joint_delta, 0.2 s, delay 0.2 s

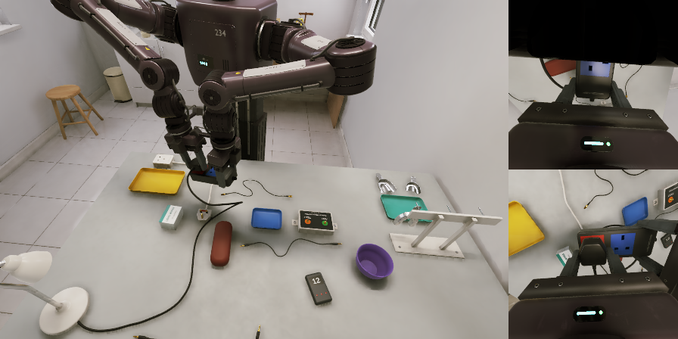R joints 115 8 -120 108 -44 14 10, 392 66 224, -1 23 -97, -2 97 23, 49. L joints 102 46 -109 123 -78 1 76, 383 174 212, 0 2 -100, -100 0 0, 60. Torso joints 822. Base. Camera 820 463 745, -65 -30 -70, -43 90 1

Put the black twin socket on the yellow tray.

R500498500502499495502527 L501507502502504503494490 B500500500
